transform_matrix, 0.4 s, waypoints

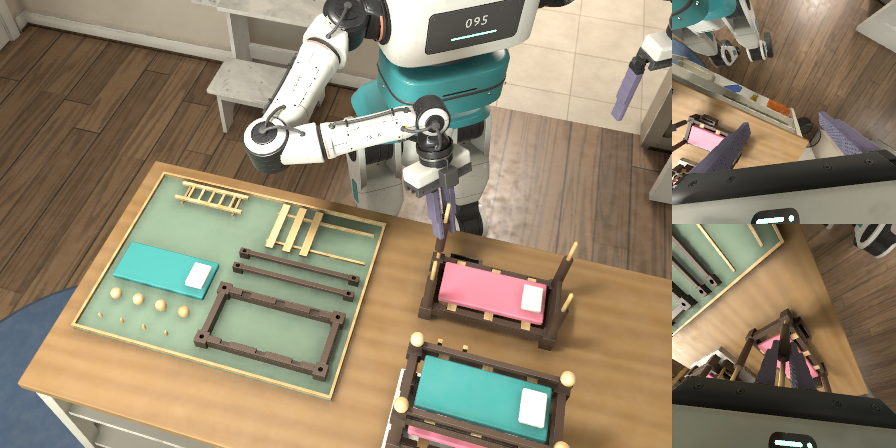R 414 -145 147, 33 9 -94, -25 97 0, 19. L 380 280 333, 0 0 -100, 0 100 0, 128. Base. Camera 1118 -606 1235, -57 19 -80, 31 95 0
right matrix: -0.909 -0.253 0.332 0.414 -0.237 0.967 0.088 -0.145 -0.343 0.001 -0.939 0.147; gripper: 0.019
left matrix: -1.000 0.000 0.000 0.380 0.000 1.000 0.000 0.280 0.000 0.000 -1.000 0.333; gripper: 0.128
base: 0.000 0.000 0.000

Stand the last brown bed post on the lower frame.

right matrix: -0.911 -0.242 0.334 0.415 -0.226 0.970 0.087 -0.145 -0.345 0.004 -0.939 0.139; gripper: 0.009
left matrix: -1.000 -0.001 0.000 0.380 -0.001 1.000 0.000 0.280 0.000 0.000 -1.000 0.333
